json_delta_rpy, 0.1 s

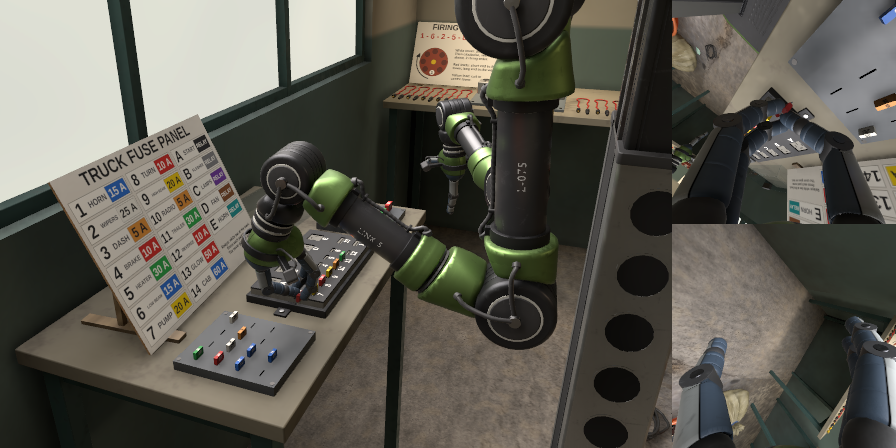R 299 -581 2, 34 -52 -78, 55 -57 61, 126, tips 0 -75 146, 12 74 147, -12 74 147. L 377 178 76, -11 -43 -90, 77 54 -35, 0, tips 0 4 143, 12 -8 146, -12 -1 144. Base. Camera 12 938 572, 33 -85 -41, -93 -36 0

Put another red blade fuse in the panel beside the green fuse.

{"left": {"position": {"x": 0.9, "y": -23.5, "z": 0.2}, "rotation": {"roll": -0.1, "pitch": 0.7, "yaw": 0.1}}}
